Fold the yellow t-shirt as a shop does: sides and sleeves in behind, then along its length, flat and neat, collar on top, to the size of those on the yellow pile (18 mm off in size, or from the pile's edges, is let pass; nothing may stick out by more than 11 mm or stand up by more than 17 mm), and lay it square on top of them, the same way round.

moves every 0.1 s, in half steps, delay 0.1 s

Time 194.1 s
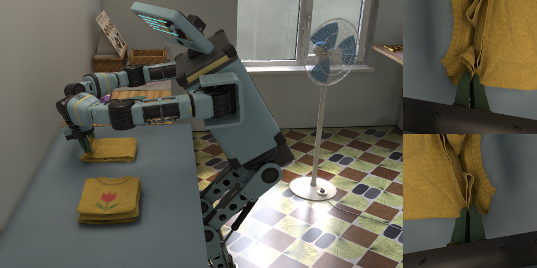C524 R380703706526596493404526493003e424648761 L383704672525596511596474505004e432643622

R496516500 L496514500500500498500
R496510500 L498508502
R498504500 L498504500
R500500500502500498500
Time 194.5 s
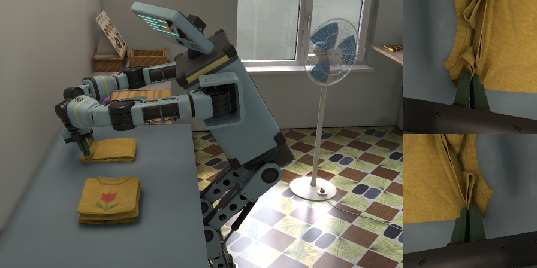C524 R379707706527596493404527493003e424650759 L382707672527596511596473505004e432644625

hold
hold
hold
R498500500498500500510 L498500500500500498510
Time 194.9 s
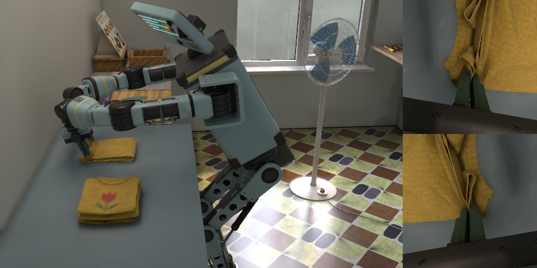C524 R379707706528596494404528493003e424649758 L382707672527596511596473505004e432645625

R494498500498500500513 L496500500500500498513
R492498500 L492498500
R490496500500498500508 L490496500498500500507
R488496502 L488496500
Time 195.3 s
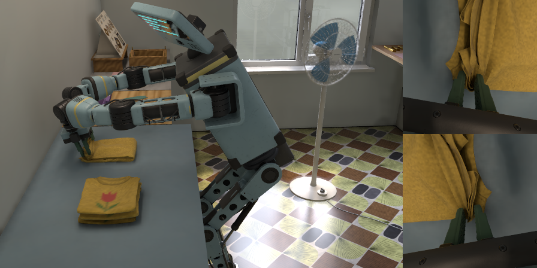C524 R378707706528596493404528493023e424649757 L381707672527596510596472505023e432645627

R488496500500500500507 L488498498500500500508
R490496498 L488496498
R490496500500500500507 L490496496500500500507
R490496502 L490494498
